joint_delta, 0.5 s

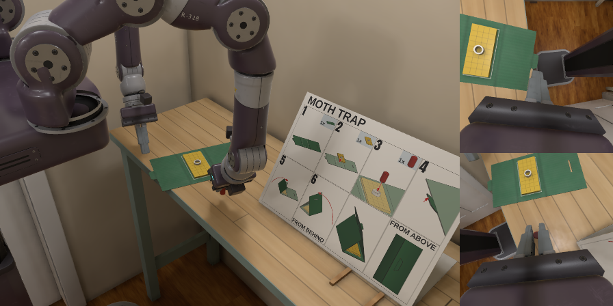R joints 27 57 39 87 82 39 -3, 376 -193 64, 17 61 -77, 96 -29 -2, 13. L joints -1 47 52 85 78 30 -4, 308 73 60, -17 -49 -85, -96 29 3, 0. Torso joints 902. Base. Camera -108 -844 695, 51 66 -55, 78 -62 -1

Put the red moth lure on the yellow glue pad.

R267476542487742517489496 L500503500497501500499500 T502 B500500500
